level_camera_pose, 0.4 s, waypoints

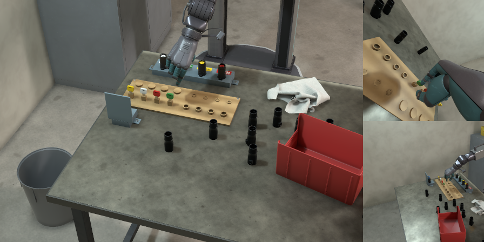R -35 1110 1474, -25 97 5, -32 -3 -95, 3, tips 15 32 122, 16 64 122, 6 36 87, -9 32 79, -18 32 70. Base. Camera 1192, -2 66 75, 100 3 0
R491777618475597505468497405003t500500500i500500500m500500500r500500500l500500500 B500500500

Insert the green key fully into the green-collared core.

R483781611475597508468499405004r500500499l501501500
